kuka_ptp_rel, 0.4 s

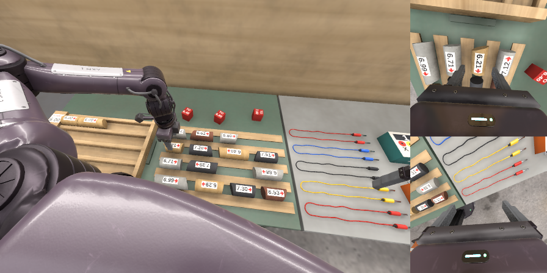R joints -16 127 12 117 -66 28 132, 409 -369 257, 0 0 -100, -1 -100 0, 110. L joints 97 72 -116 120 -72 -8 65, 371 309 86, 0 0 -100, 94 33 0, 63. Torso joints 779. Base. Head 26 57. Camera 118 30 653, 49 24 -84, 43 -90 0

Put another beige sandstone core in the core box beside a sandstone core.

R: PTP_REL {A1 -0.06, A2 0.03, A3 0.03, A4 -0.04, A5 0.02, A6 0.02, A7 0.00}
L: PTP_REL {A1 -1.10, A2 -0.29, A3 -0.35, A4 -0.69, A5 1.21, A6 -0.69, A7 -0.54}
